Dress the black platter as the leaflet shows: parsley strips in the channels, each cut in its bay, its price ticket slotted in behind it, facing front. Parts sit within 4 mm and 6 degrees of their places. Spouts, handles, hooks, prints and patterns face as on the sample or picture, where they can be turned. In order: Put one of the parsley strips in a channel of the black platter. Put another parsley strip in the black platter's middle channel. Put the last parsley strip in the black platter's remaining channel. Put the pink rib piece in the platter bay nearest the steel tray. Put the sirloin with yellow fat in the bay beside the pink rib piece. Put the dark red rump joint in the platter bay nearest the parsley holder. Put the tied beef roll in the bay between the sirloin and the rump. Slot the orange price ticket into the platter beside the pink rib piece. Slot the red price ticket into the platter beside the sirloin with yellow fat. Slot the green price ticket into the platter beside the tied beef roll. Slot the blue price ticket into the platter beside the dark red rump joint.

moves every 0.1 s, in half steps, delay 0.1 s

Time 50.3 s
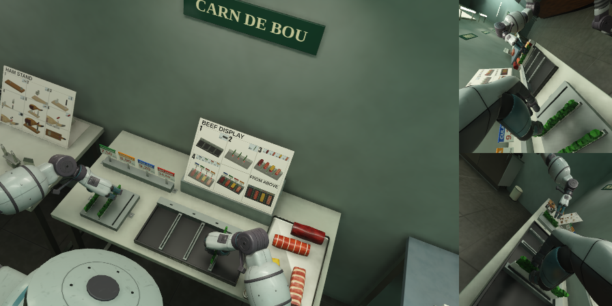C548 R520848435500598520406493534004t521543653i530567655m506567655e578835320 L407842495518588544407501537023t521464653i530421655m505421654e305780397

L498502499504502499500
Le499494502
hold
hold
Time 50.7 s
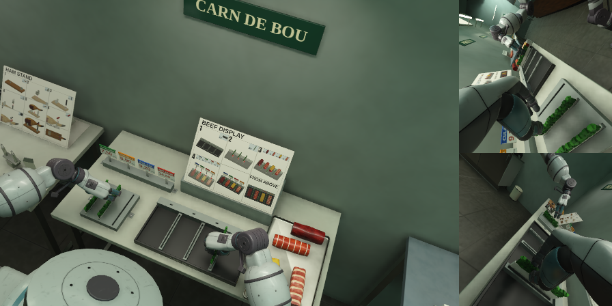C548 R520848435500598520406493534004t521543653i530567655m506567655e578835320 L406843495519587546408500538023t521464653i530421655m505421654e304778397

R500502500
R500504500502502501500
R502508501503502503500
R502514499503502503500
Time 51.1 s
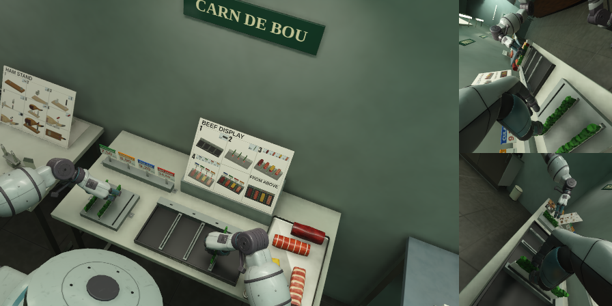C548 R520849435500598521407493535004t521543653i530567655m506567655e578836319 L406843495519587546408500538023t521464653i530421655m505421654e304778397

R502516501
R500518500502502501500
R500518500
R500520500
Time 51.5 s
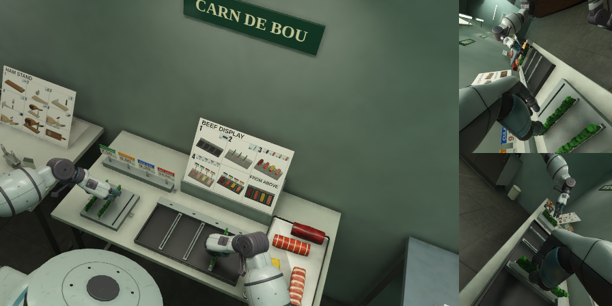C548 R521853435499597523407491536004t521543653i530567655m506567655e577837316 L406843495519587546408500538023t521464653i530421655m505421654e304778397

R502514501
R500510500
hold
hold
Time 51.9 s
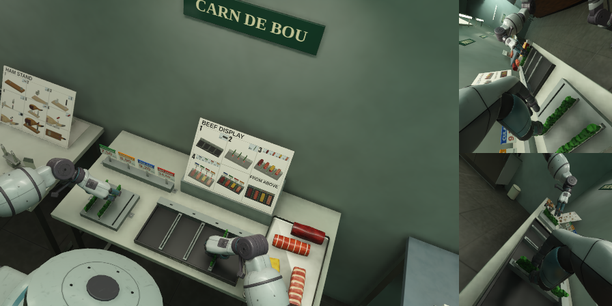C548 R521855435499597523407491536004t521543653i530567655m506567655e577838316 L406843495519587546408500538023t521464653i530421655m505421654e304778397

hold
Rt501506499i500497499m500499500 L500508500
R500502500t500501500i500499500m500499500 L500516500
Rt500499500i500501500m500501500 L500530500
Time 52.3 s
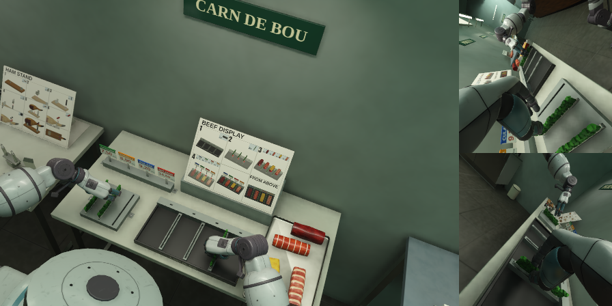C548 R521855435499597523407491536004t521543653i530567655m506568655e577838316 L406844495519587546408500538023t521464653i530421655m505421654e304780397

R500500500 L498540501
R500498500t500499500i500501500m500501500 L498548501
R500492500i500501500m500502500 L500546500502500501500
R500486500t500495500i500505500m500505500 L500536500
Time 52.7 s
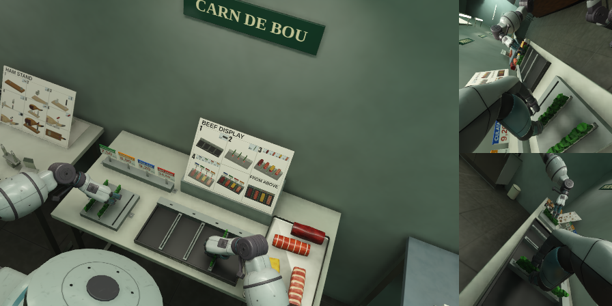C548 R521855435499597523407491536008t521541653i530569655m506569655e577837316 L406852495520587546408500538023t521464653i530421655m505421654e306786396

R502476501t500493500i500510500m500510500 L500522500
R502460501 L500510500
R506446500t500498500
R521446497502500499500t500501500e514484510
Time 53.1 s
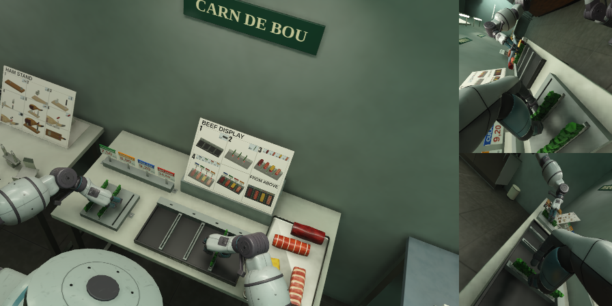C548 R521848435499597523407491536023t521535653i530578655m506578655e579835318 L406856495519586547408500538023t521464653i530421655m505421654e307788395

R540456496503500497500t500502500m500500499
R566468495505500495500
R585478494510502492500
R598488491510502492500
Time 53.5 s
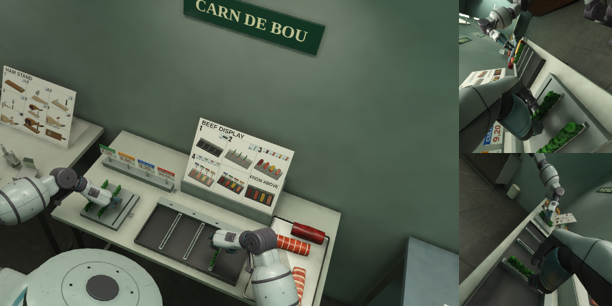C548 R531840434502596526407492536022t521537653i530579655m506579654e585831315 L406856495519586547408500538023t521464653i530421655m505421654e307788395

R604494491511502490500
R607492494511502490500
R607494494511502490500
R606494491511502490500e524478457
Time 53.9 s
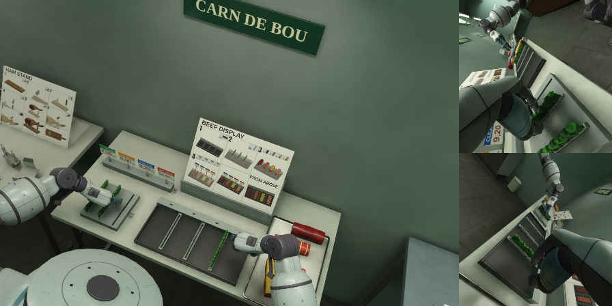C548 R553838433509594534407495537022t521537653i530579655m506579654e592825305 L406856495519586547408500538023t521464653i530421655m505421654e307788395

R606494491513502491500e520480458
R602492492513502491500e519480462
R600494492511502490500
R583496493508502492500
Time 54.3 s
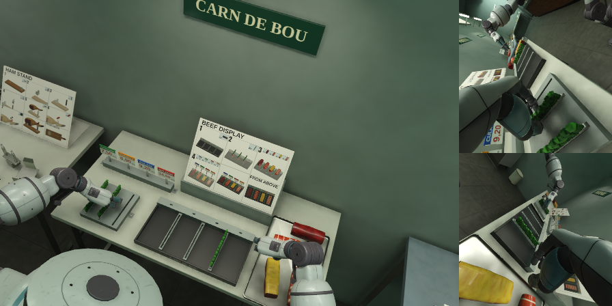C548 R575836431515590542407498537022t521537653i530579655m506579654e596820296 L406856495519586547408500538023t521464653i530421655m505421654e307788395

R568496495506502493500
R544496497503500495500
R527498499503500497500
hold
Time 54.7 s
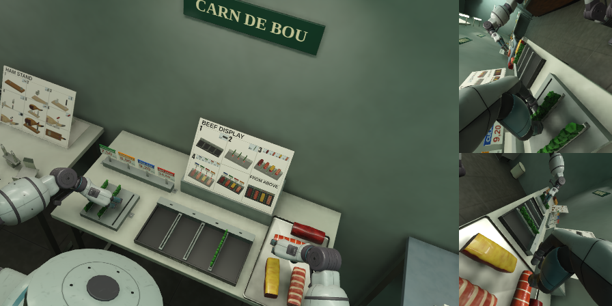C548 R588835430518587545407500538022t521537653i530579655m506579654e597818294 L406856495519586547408500538023t521464653i530421655m505421654e307788395

hold
R500500500
hold
hold
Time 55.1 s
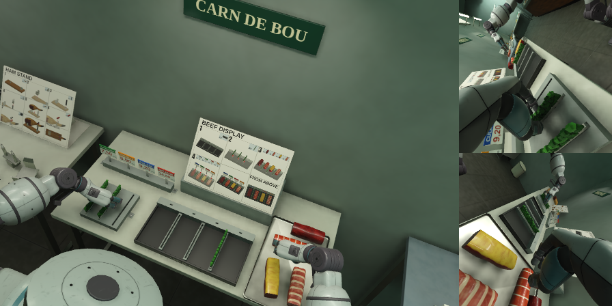C548 R589835430519587546407500538022t521537653i530579655m506579654e598818293 L406856495519586547408500538023t521464653i530421655m505421654e307788395

Lt500499500i500502500m500501500
Lt500496500i500505500m500504500
Lt500495500i500506500m500505500
Lt500495500i500507500m500505500
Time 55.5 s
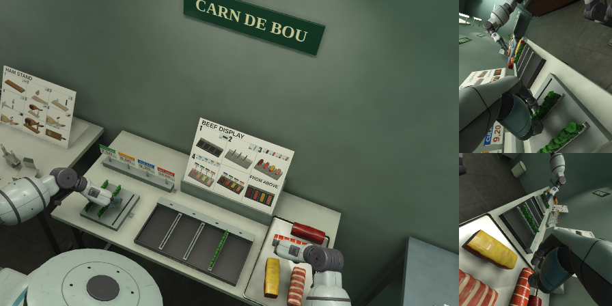C548 R589835430519587546407500538022t521537653i530579655m506579654e598818293 L406856495519586547408500538018t521461653i530424655m505423655e307788395

Lt500495500i500507500m500505500
Lt500496500i500507500m500505500
Lt500495500i500507499m500505500
Lt500500499i500502499m500505500
